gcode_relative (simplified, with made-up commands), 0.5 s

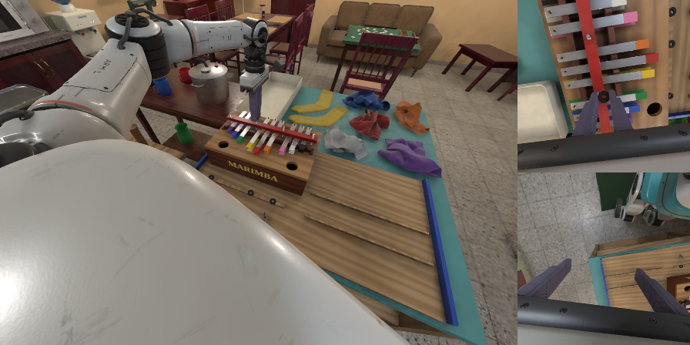R 304 -319 496, 0 0 -100, 0 100 0, 128. L 560 455 193, -1 -1 -100, -95 -31 1, 22. Base. Head 42 52. Camera 127 50 585, 46 41 -78, 67 -74 0

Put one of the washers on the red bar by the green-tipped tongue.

T2 G91 G1 X6.6 Y2.5 Z-2.1 A-0.1 B0.0 C0.8 S0.0
